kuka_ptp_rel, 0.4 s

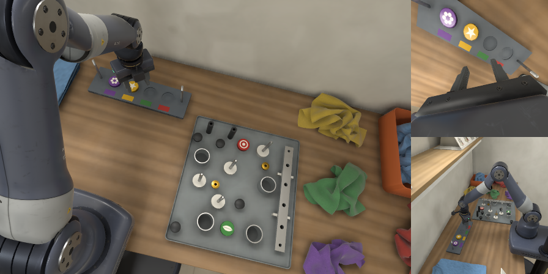R joints -5 46 85 0 48 -43, 535 40 124, 1 0 -100, 74 -68 0, 52. Torso joints 581. Base. Camera 140 -228 812, 39 1 -92, 28 -95 11

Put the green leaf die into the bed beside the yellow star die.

PTP_REL {A1 11.52, A2 -9.88, A3 13.30, A4 0.16, A5 -3.38, A6 -12.39}
GRIP(59.4)
